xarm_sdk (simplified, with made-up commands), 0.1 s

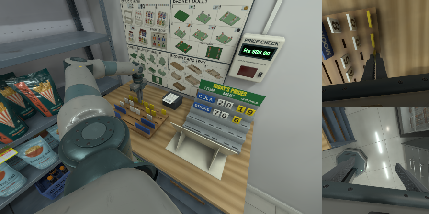R 457 -390 351, 0 0 -100, 0 -100 0, 128. L 377 792 53, -1 0 -100, 91 41 -1, 5. Base. Head 57 41. Camera 99 73 640, 41 64 -65, 84 -54 0
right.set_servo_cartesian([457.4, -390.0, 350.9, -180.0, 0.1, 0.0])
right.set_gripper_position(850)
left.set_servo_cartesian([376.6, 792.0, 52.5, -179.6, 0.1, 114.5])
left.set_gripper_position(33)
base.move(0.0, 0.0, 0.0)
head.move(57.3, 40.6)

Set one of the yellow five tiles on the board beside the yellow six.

right.set_servo_cartesian([457.2, -390.1, 351.0, -179.9, 0.1, 0.0])
left.set_servo_cartesian([378.5, 788.9, 87.9, -179.7, 0.1, 114.5])
left.set_gripper_position(0)
base.move(0.0, -0.1, 0.0)
